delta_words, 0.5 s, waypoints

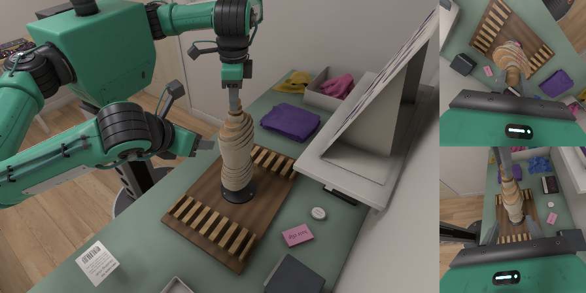R -79 383 433, 43 67 60, 82 0 -58, 59. L 11 376 565, -2 100 -1, 12 1 99, 28. Base. Camera 776, -5 69 73, 100 7 0

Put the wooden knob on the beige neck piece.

R right 1 tipaway 0 L right 6 down 1 away 4 tipnear 1 cw 56 tipright 1 close 10 B500500500
